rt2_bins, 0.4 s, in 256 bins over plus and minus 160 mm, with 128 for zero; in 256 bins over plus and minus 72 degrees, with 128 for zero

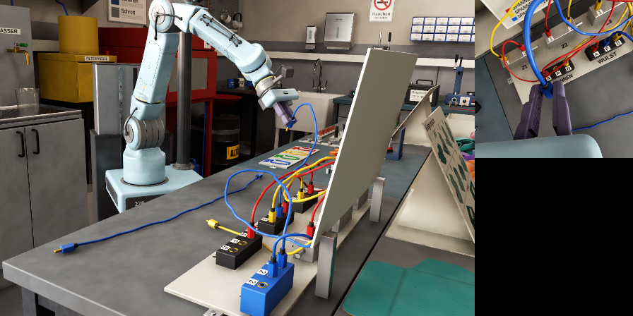R 576 248 227, 66 21 -72, 31 -95 0, 15. Camera 1506 -349 393, -87 43 -24, 43 90 4

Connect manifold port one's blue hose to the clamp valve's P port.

0 151 137 129 134 111 136 253
